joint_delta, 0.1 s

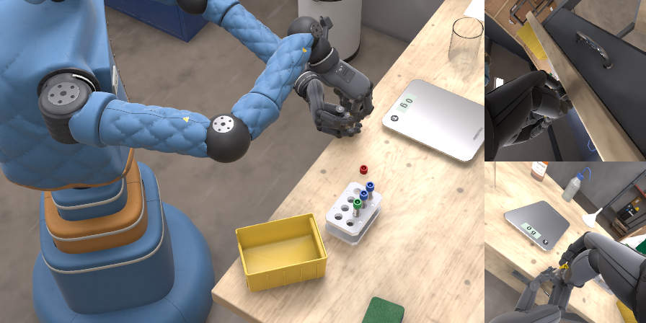R joints 98 31 -86 85 52 -95 90, 659 -226 79, 2 -1 -100, 77 -64 2, 6, tips 17 35 122, 24 56 123, 6 58 123, -14 43 56. L joints 76 -8 -92 43 27 22 -45, 668 -223 24, 85 -53 0, 53 85 1, 0, tips 26 -48 120, 25 -60 123, 6 -32 89, -14 -62 122. Torso joints 305. Camera 314 -1375 1409, 5 62 -78, 98 -17 -7

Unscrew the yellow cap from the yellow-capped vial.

R500501497500506499498494t503528487i499488495m500485493r500500500 L498498499494501506504501t500491496i499512496m500494509r501508497 T501
